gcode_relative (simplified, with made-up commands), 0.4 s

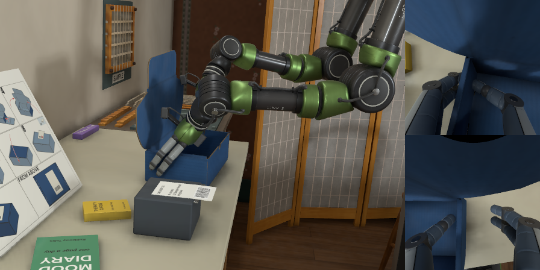R 590 32 894, 36 -8 -93, -2 -100 8, 63, tips 0 -40 145, 12 40 146, -12 41 146. L 626 271 839, 58 14 -80, 0 -98 -18, 2, tips 0 6 138, 12 -13 145, -12 -12 145. Base. Camera 377 1386 1209, 13 -96 -24, -99 -14 6

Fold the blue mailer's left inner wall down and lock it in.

T1 G91 G1 X-0.4 Y-7.5 Z11.2 A0.0 B0.0 C0.0 S64.9
T1 M100 (thumb) 0.0 -1.3 0.5
T2 G91 G1 X0.1 Y-1.0 Z-1.2 A2.5 B-0.2 C4.5 S0.0
